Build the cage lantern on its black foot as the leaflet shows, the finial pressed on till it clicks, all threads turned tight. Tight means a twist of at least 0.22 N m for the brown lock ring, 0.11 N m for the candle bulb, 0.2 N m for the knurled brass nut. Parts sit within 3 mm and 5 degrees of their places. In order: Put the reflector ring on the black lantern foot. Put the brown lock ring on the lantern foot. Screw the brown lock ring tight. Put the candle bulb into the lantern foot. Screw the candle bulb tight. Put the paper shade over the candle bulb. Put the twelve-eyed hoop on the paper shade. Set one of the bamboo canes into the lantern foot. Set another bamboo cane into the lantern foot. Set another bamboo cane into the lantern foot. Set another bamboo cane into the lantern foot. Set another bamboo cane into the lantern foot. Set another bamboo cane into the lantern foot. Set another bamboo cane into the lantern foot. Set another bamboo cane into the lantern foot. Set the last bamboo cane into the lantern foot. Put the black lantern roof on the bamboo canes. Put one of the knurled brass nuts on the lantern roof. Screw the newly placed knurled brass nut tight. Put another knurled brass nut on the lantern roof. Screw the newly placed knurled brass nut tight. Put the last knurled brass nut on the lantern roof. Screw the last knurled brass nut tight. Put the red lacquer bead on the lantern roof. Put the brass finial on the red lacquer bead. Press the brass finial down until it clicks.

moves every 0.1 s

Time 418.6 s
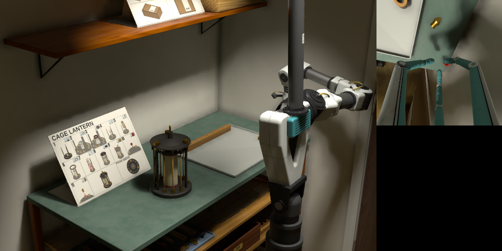C522 R634756873518596520572473564031t500478700i519511700m482511700e684692795

R540511527499482494500
R528508518500487496500
R517504511500492497500
hold
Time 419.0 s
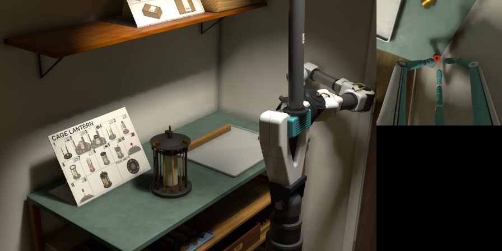C522 R644759879519596521561471574031t500478700i519511700m482511700e686693793

hold
hold
hold
R499507498
R499516498
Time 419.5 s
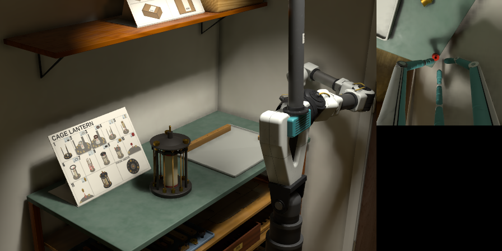C522 R644759880520596522560471574031t500478700i519511700m482511700e686693793

R500522498501500500500
R500521498e500504499
R500519497
R500516498
